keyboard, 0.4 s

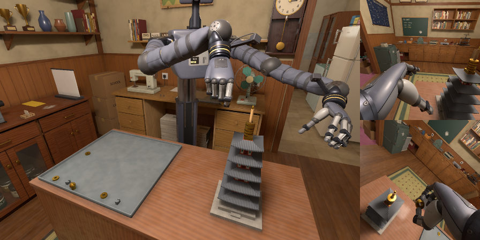R 129 185 491, 7 100 -1, -16 0 -99, 11, tips 18 28 106, 18 64 108, 6 45 63, -10 42 56, -22 42 51. L 420 287 489, -67 71 -21, -1 28 96, 96, tips 15 12 123, 21 -106 124, 4 -106 125, -13 -107 122, -28 -104 102. Base. Camera 580, -1 42 91, 100 1 0

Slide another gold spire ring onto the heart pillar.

R> d65 r8 s11 q2 x11
